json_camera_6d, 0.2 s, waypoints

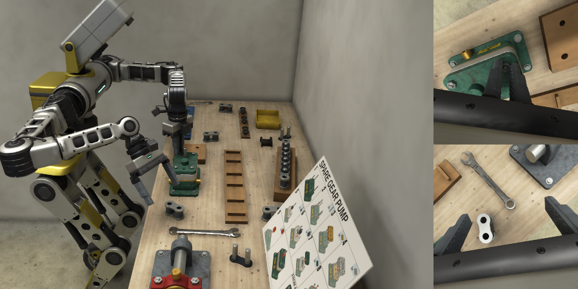R -157 135 1221, 48 87 10, -53 38 -75, 110. L -136 19 1499, -2 88 47, 58 -37 73, 12. Base. Camera 826, 2 -88 -47
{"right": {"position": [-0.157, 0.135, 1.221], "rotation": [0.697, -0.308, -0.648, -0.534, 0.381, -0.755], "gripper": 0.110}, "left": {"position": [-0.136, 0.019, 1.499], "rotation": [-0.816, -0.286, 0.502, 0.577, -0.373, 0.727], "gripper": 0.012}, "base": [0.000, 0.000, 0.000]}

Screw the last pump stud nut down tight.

{"right": {"position": [-0.157, 0.135, 1.221], "rotation": [0.697, -0.308, -0.648, -0.534, 0.381, -0.755], "gripper": 0.110}, "left": {"position": [-0.136, 0.018, 1.499], "rotation": [-0.321, -0.452, 0.832, 0.947, -0.135, 0.292], "gripper": 0.000}, "base": [0.000, 0.000, 0.000]}
